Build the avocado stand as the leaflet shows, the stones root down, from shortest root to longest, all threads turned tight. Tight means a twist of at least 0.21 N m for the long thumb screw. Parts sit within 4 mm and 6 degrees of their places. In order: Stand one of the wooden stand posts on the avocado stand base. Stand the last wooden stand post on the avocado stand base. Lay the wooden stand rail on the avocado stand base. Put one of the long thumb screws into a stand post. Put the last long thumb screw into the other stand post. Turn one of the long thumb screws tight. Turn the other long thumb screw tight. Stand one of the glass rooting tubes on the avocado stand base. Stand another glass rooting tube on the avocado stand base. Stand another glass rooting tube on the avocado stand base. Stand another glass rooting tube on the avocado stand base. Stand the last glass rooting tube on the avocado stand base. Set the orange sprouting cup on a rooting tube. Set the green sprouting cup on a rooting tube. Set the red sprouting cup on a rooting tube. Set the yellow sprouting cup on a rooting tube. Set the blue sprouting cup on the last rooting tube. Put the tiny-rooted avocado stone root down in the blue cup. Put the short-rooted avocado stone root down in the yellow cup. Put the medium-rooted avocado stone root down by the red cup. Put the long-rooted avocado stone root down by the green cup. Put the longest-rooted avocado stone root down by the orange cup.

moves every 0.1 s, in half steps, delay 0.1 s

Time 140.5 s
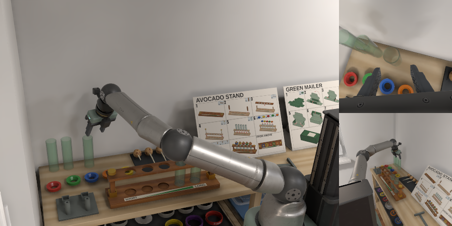C527 R429703601464587533573504568056e510662514

R482516509509480497500
R488516508504488499500
R493510505503496501500
hold
R499500498500500500500
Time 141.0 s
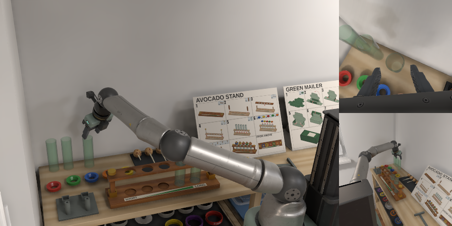C527 R426706602462586534566500576056e509664516

hold
hold
R498510505
R493520509
R486530514
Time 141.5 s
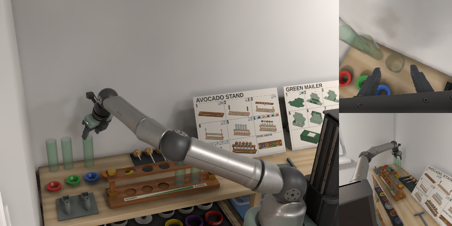C527 R425709603462586533566500576056e509666517

R484534514
R486532514497500499500
R489526510
R492518507500500500500
R497510503
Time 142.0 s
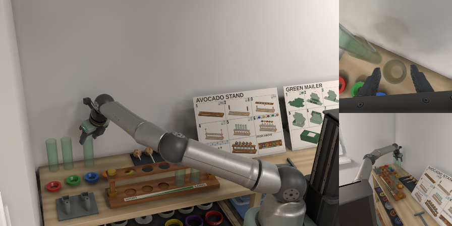C527 R422716606463587533566500575056e508671524

R498504501
hold
hold
R500500500500500500492
hold
hold
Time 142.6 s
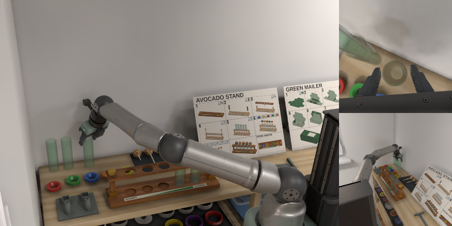C527 R421717606463587533566500575048e508672524

R500498500500500500492
hold
R500500500500500500492
hold
hold
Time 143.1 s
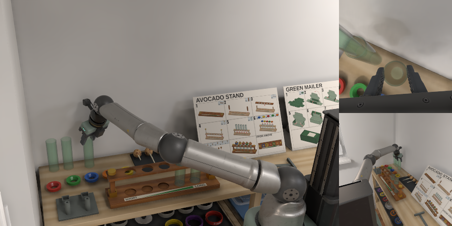C527 R421717606463587533566500575041e508672524

R502496499
R506486498500498500500
R513474493500496500500e502488482
R530460483500492500500
R548448474500486500500
R566444466500484500500
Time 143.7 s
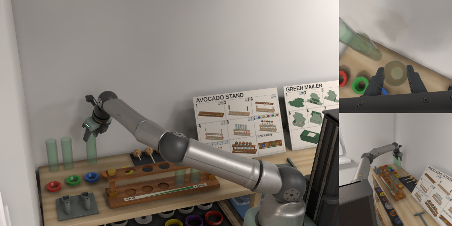C527 R428708603460587530560500580041e509664516

R578452462500486500500
R582456456500486500500
R583458458499486498500
R583460460499486498500
R585462457499488498500
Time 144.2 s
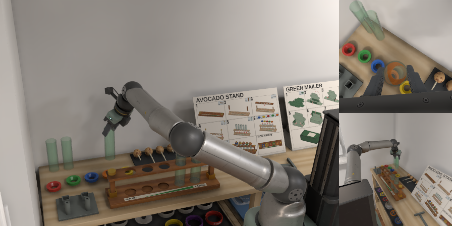C527 R450696592456586524549500587041e519645498

R586462456502488499500e546446445
R586464456500486500500e548450451
R585466457499486498500e555448457
R587468458499488498500e560448460
R586468456499486498500e562452461
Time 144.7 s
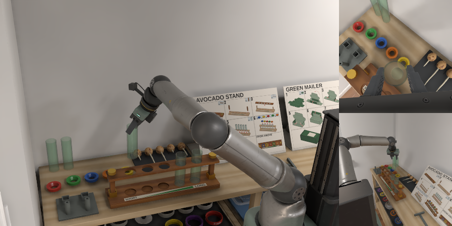C527 R474686579453586519537500593041e534630484

R586470456500486500500e563456463
R586476456500486500500e565460462
R585482457499484498500e561468468
R571494466499484498500
R553506475500488500500
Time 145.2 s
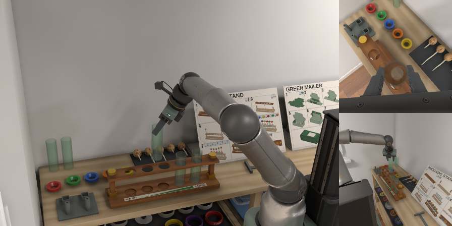C527 R496681568451586512524500597041e550621475

R529514485500492500500
R513514493
hold
hold
hold
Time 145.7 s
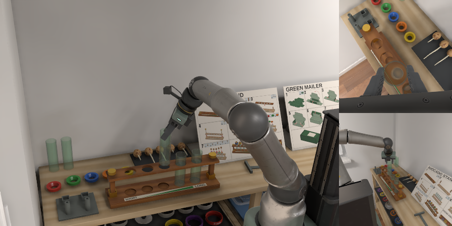C527 R500684566451586510520500598041e553619474

hold
R500504500502500499500
R497510499
R497514499
R500516500
R500524500
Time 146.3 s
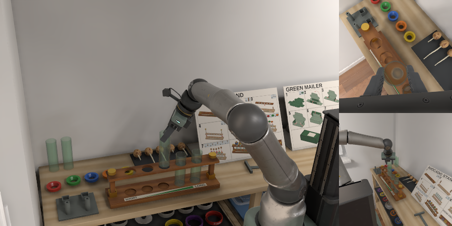C527 R500687566451587511520499598041e552620474

R500534500
R500546500
R500554500
R500556500e481508511
R500554500
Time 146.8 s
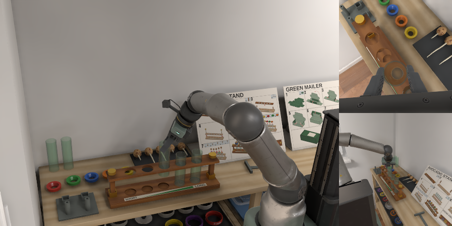C527 R500700566451586510520500598041e549621476

R500550500
R502544499
R502534499
R500524500
R501516502
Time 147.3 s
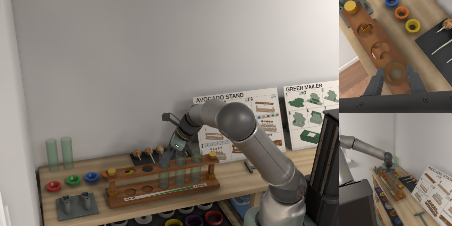C527 R500710566451587511520499598041e546622479

R500510500
hold
hold
R500504500499498498511
hold
R500502500500500500500
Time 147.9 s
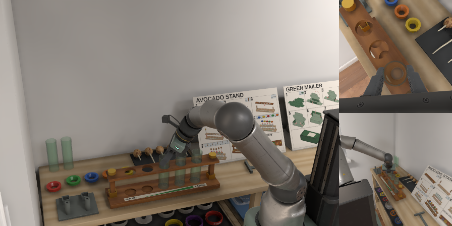C527 R500712566451587510520500598049e545622480

hold
R502494499
R502488499
R502472499e509498488
R499454503501502502500
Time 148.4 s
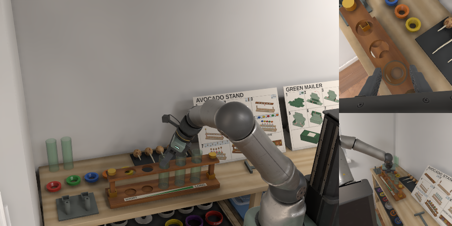C527 R500711566451587510520500598052e545622480

R477450508
R447458519501504504500
R423472528502506506500
R410482532502506506500e455526522
R402490535502504506500e446534528
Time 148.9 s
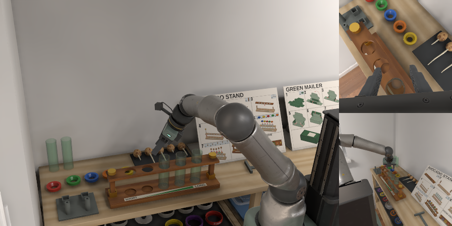C527 R487700570449585513523499597052e541624481

R400496536502504506500e448536531
R402498535502504506503e448540533
R402500535502504506500e449542535
R399502534502504506500e450544539
R399502534500504506500e453546542
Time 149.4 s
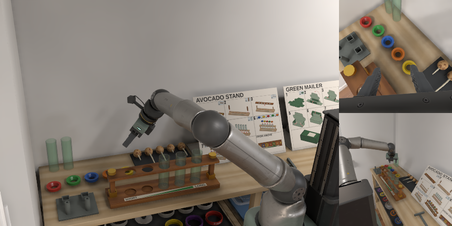C527 R463699579446583516527499596055e529633488

R401504533500504506500
R402506535502504506500
R400508536502504506500
R400508536502506506500
R402510535503506508500
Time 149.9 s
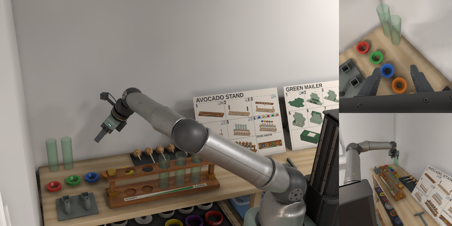C527 R432701590444580519531499595055e515650505

R403514532503504508500
R413516531502504506500
R429520527502504506500
R449520518
R470518511499502504500
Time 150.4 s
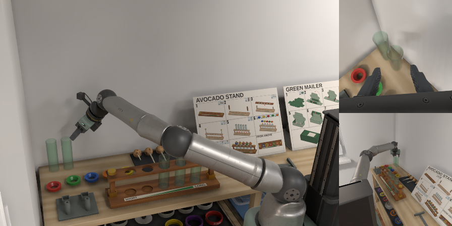C527 R410705598441578523535499594055e510666523

R485510505
R494504502
hold
hold
hold
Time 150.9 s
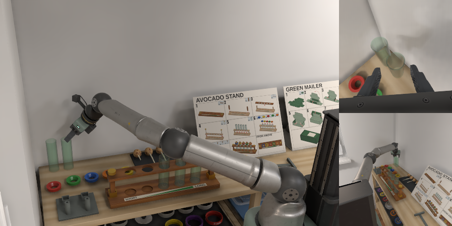C527 R407707599440577523536500593055e510667525

R494508502
R487518505
R480526509
R476530511503500501500
R478528510
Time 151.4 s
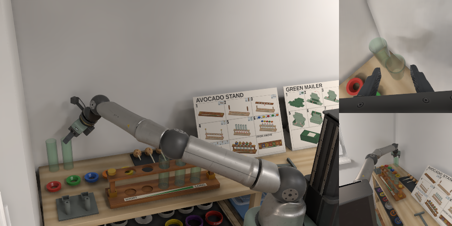C527 R404711600440577523536500593055e509671529

R481524507
R487514505
R492508503
hold
hold
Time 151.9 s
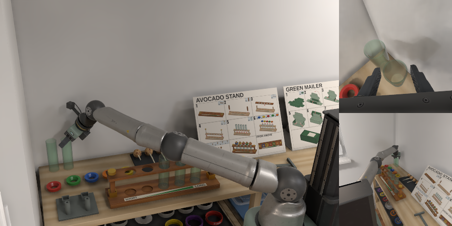C527 R400716602440576524536499593055e510678537

R500502500500500500492
hold
R500500500500500500492
hold
R500500500500500500492
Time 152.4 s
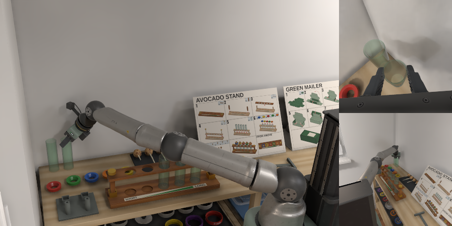C527 R400716602440576524536499593042e510678537

hold
R502498499
R506486498
R513472493
R533456484
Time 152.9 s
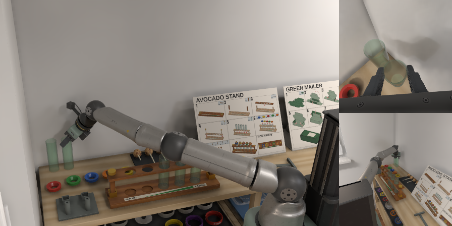C527 R400715602440576524536499593042e510677536

R555446474500498500500
R572444464500496500500
R584452462499494498500e519424404
R589456458499492498500
R588458456499490498500
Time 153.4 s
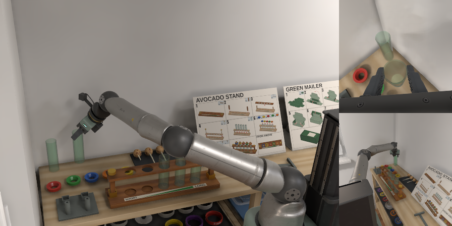C527 R418701593439576521532499595042e513654508

R590460455499490498500
R591462457499490498500
R591464457500488500500
R591464457500488500500
R592464454499488498500
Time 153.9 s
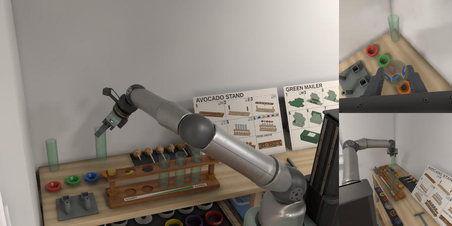C527 R443691581437576515522500597042e528634493

R593466456499490498500e564444458
R593468456500490500500e566450459
R592472454500488500500
R593474456499486498500
R589480458499486498500
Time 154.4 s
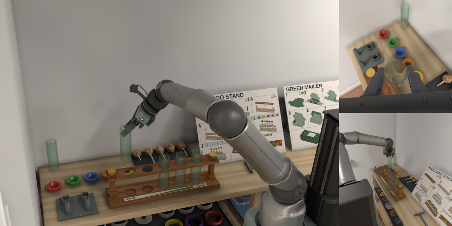C527 R469682568436576508512500599042e548619483

R575494465500488500500
R558506471500490500500
R533514484501492497500
R515514495
R504508501e495504498
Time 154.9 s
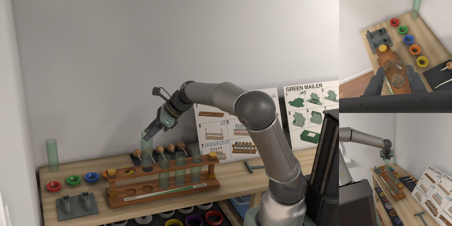C527 R484683560436577502502499600042e558614480

R500502500
hold
hold
R500504500499500503500
R500508500
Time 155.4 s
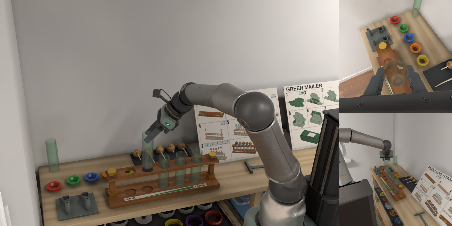C527 R484684560436577502502499600042e557614480

R501512502
R500516500501500502500
R500526500
R500534500
R500546500
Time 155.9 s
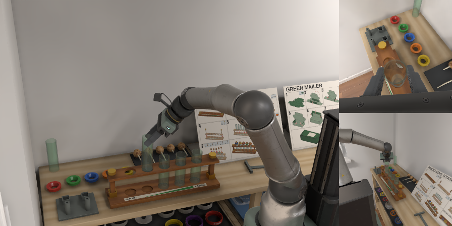C527 R484689560435576502502500600042e556614482

R500552500e476510509
R500556500e471514508
R500554500e472514510
R503552501e472514512
R502546499e474514509
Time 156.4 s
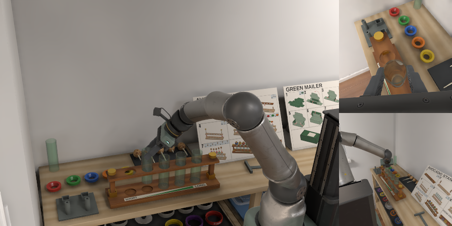C527 R484702560434576502502500600042e550617484

R500534500
R500524500
R500516500
R500508500
hold
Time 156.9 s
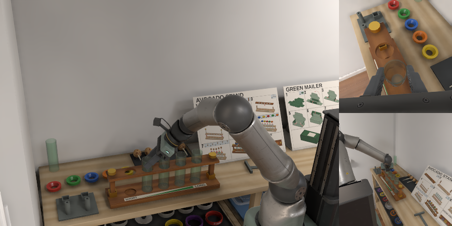C527 R484712560435576502502500600042e545620486

hold
R500504500500500500510
hold
hold
hold
